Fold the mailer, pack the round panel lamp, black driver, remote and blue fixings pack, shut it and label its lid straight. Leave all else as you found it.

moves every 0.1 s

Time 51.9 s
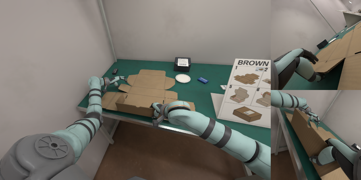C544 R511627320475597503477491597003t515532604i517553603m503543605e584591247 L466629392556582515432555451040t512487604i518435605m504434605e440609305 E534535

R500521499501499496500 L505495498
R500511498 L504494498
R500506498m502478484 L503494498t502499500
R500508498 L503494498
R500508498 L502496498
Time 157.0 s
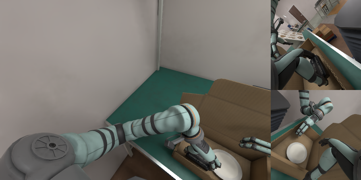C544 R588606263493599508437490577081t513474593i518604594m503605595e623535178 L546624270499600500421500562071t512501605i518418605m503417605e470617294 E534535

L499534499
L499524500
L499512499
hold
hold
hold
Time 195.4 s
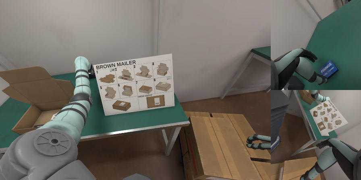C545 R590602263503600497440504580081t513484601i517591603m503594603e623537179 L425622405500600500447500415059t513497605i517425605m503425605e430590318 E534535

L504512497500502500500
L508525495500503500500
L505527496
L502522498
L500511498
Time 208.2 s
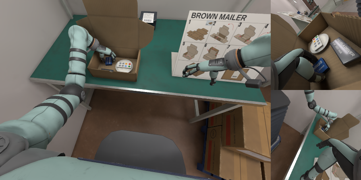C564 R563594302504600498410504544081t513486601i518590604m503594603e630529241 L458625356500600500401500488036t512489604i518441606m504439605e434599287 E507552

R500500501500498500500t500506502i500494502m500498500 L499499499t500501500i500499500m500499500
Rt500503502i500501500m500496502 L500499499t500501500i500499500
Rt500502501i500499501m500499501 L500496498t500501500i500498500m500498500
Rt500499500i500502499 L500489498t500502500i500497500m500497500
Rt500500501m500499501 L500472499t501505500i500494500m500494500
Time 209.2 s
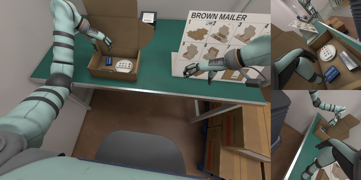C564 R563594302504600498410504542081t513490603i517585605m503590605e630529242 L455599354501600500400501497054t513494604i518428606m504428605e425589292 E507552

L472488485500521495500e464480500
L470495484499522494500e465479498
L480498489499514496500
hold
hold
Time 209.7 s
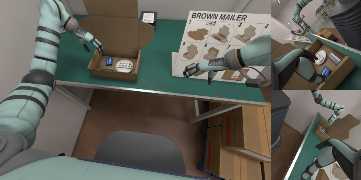C564 R564594302504600498410504542081t513490603i517585605m503590605e630529242 L446598349507600499403507521053t513494604i518428606m504428605e412582291 E507552

hold
hold
hold
L498499498
hold
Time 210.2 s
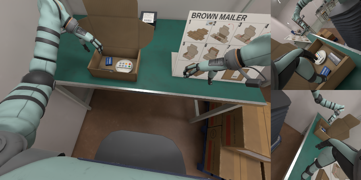C564 R564594302504600498410504542081t513490603i517586605m503590605e630529242 L446598349507600499403507521053t513494604i518428606m504428605e412582291 E507552

L499499499
hold
hold
B501500501
B507500509
B519501526
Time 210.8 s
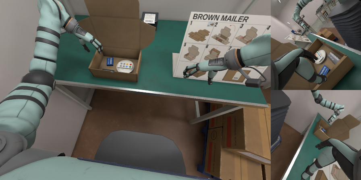C563 R564594303504600499410504542081t513490603i517586605m503590605e630529241 L446597350507600499403507521053t513494604i518428606m504428605e412582293 E507552

B531503543
B539503554
B542503557
B539503553
B531503542
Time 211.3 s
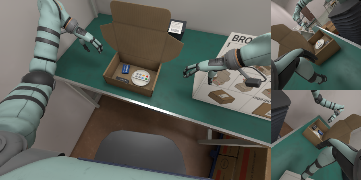C564 R563595301504600497410504542081t513490603i517586605m503590605e630529236 L446598349507600498403507521053t513494604i518428606m504428605e413582289 E507552

B518501524
hold
L501495494500500500500
hold
hold
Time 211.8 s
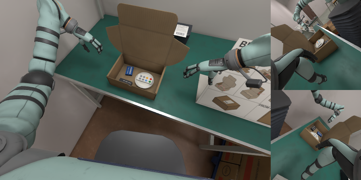C564 R563594302504600498410504542081t513490603i517586605m503590605e630529243 L446597349507600499403507521053t513494604i518428606m504428605e411582292 E507552

hold
hold
hold
hold
hold
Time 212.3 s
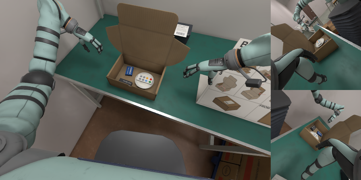C564 R564594302504600498410504542081t513490603i517587605m503590605e630529242 L446598349507600498403507521053t513494604i518428606m504428605e411582291 E507552

L500499499
R500496500 L500496499e498493501
R500489499e501499499 L500488499e490479498
R499481498501500500500e501496497 L500479498501500500500e488465497
R499475497e500492497 L499474497e491459496
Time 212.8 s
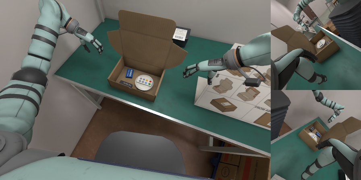C562 R564594304504600499410504542081t513490603i517587605m503590605e631533243 L447597352507600499403507522053t513494604i518428606m504428605e408579293 E507552

R500471497e499489498 L499471497e495458497
R500474499e498488499 L500474499e500464498
R500479500e498488500 L500479500e503470499
R500482500e498489500 L500482500e505474498
R500481500e498489500 L500480500e505473498
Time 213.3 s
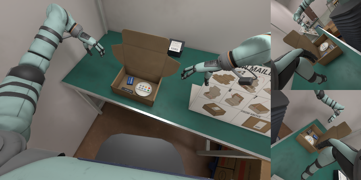C559 R565595311504600499410504542081t513490603i517587605m503590605e631540248 L447599359507600499403507522053t513494604i518428606m504428605e407574298 E507552

R500480499e498489500 L500480499e505473499
R499481498e498492500 L500481498e506475499
R500486499e498494501 L500486498500500500500e508477499
R500494500499500500500e498500502 L500494499e506484501
hold
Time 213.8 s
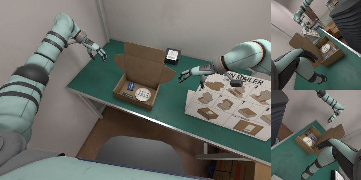C557 R565600316503600498409504542081t513490603i517587605m503590605e631547253 L448603364507600498403508522053t513494604i518428606m504428605e410572302 E507552

R500500500 L500500500
hold
hold
hold
R499497498501499500500
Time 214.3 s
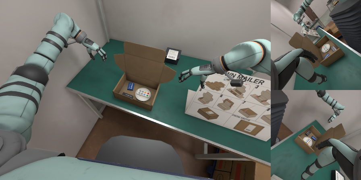C557 R565599316504600498409504542081t513490603i517587605m503590605e631547252 L448603363507600499403507521053t513494604i518428606m504428605e410572301 E507552

R495495498502498502500
R489493498503495506500
R482490498505492509500e500504501
R477486497508490513500e500503500
R472481497510489516500e499504502
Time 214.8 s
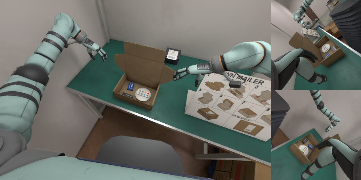C557 R556595315487599507405485529081t513490603i517587605m503590605e631548252 L448603364507600498403507521053t513494604i518428606m504428605e410572302 E507552

R469476497513489518500e499506502
R468470499516490521500e500508500
R469465502518493523500e500508500
R472462505520497523500e500509500
R478460509521501523500e500511500
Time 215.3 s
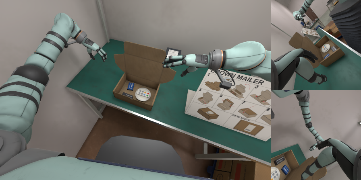C557 R539576318449579533417444506081t513490603i517587605m503590605e631551252 L448603364507600498403507521053t513494604i518428606m504428605e410572302 E507552

R485458513521507521500e500511499
R492463516519513518500e500512499
R500469518516517514500e500511499
R508479520512520508500e499515499
R513490519508522501500e500513498
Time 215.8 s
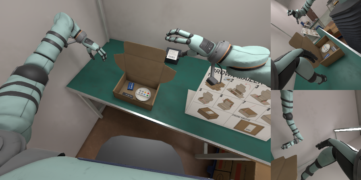C557 R538560329448552568434425507081t513490603i517587605m503590605e631555251 L448603363507600499403507521053t513494604i518428606m504428605e410572302 E507552

R515501515503521495500e500511498
R516514509498518489500e499513498
R515524500494514483500e500512497
R512530491491508480500e500511497
R508533483489501478500e499510498
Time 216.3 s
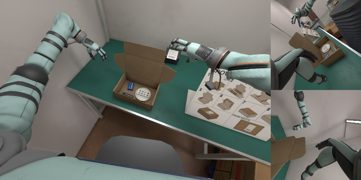C557 R547572331483567572420447530081t513490603i517587605m503590605e631561249 L448603363507600498403507521053t513494604i518428606m504428605e410572302 E507552

R505532476488495477500e499507498
R503529470487490478500e500505498
R500526466488485480500e499507499
R499522465490482482500e499506499
R498516466491481485500e499504500
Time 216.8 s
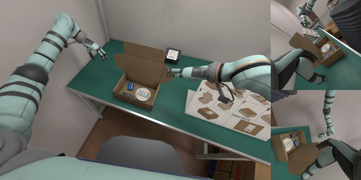C557 R548588313496583555402487513081t513490603i517587605m503590605e631565247 L448603364507600499403507521053t513494604i518428606m504428605e410572302 E507552

R498512469492482489500e499504500
R498508473494483492500e499504500
R498505478496486494500e499503501
R499503485497490496500e499502501
R500501491498494498500e498501502
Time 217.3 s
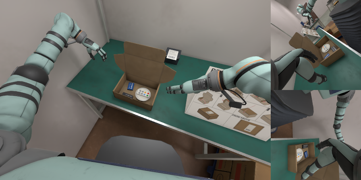C557 R547592302494588547401500488081t513490603i517587605m503590605e631567246 L448603364507600499403507521053t513494604i518428606m504428605e410572302 E507552

R500499495
R500499498
hold
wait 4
R501499499
hold
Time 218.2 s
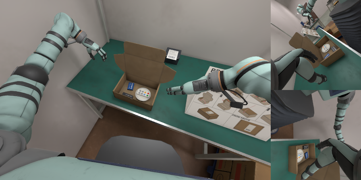C557 R548593301493588547401500487081t513490603i517587605m503590605e632567246 L448603364507600499403507521053t513494604i518428606m504428605e410572302 E507552

hold
R497508514 L506502491506510499500t500502500i500498500m500498500
R495518529 L512506484513519498500t500507500i500493500m500492500
R494522535500499499500 L514506483516522496500t500513500i500487500m500487500
R494521535 L515504484515522495500t500515499i500486499m500485500
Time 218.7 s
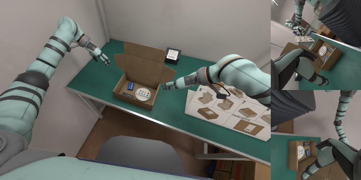C557 R546601314493589546401500486081t513490603i517587605m503590605e627573252 L453605358513598515412505548074t513504605i518417606m504418605e408577298 E507552

R493521534 L517503487514522493500
R494519531 L520503491514523492500
R497511519 L524503495513523491500
R499503506 L525503499512521491500
L517502500507512494500
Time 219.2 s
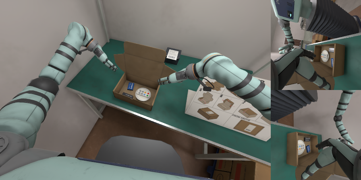C557 R543608324494588546401500486081t513490603i517587605m503590605e620580260 L466608356536589528439500579081t513511603i518411604m504411605e414584298 E507552

L506500499502504498500
hold
hold
L499498499
hold
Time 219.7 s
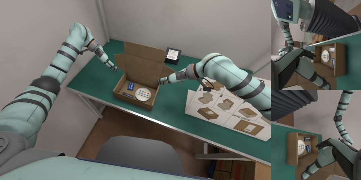C557 R544608324494588546401500486081t513490603i517587605m503590605e620580260 L466608356537589528440500580081t513511603i518411604m504411605e415584298 E507552

L500498500
hold
L500498499
hold
L500498499
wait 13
R506498513 L507498513
